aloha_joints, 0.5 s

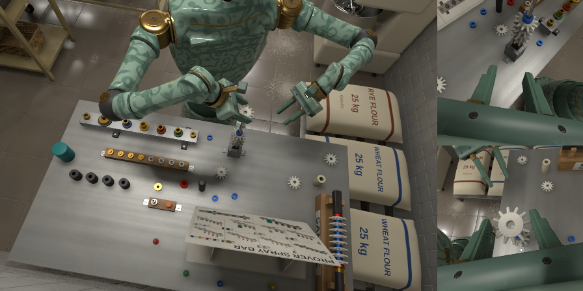R joints 94 37 -55 113 -105 91 -33, 462 -34 319, 9 70 -71, 99 -14 0, 55. L joints 86 60 -66 121 -94 72 -44, 459 124 219, 12 -70 -70, -99 -15 -1, 38. Torso joints 256. Base. Camera 850 -274 1029, -38 17 -91, 27 96 6
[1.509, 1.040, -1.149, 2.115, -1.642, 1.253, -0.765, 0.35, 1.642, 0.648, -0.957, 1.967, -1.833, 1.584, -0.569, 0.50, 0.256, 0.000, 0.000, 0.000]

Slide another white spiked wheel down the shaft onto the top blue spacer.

[1.475, 0.712, -1.253, 1.833, -1.824, 1.153, -0.673, 0.35, 1.642, 0.648, -0.956, 1.967, -1.833, 1.584, -0.569, 0.41, 0.256, 0.000, 0.000, 0.000]
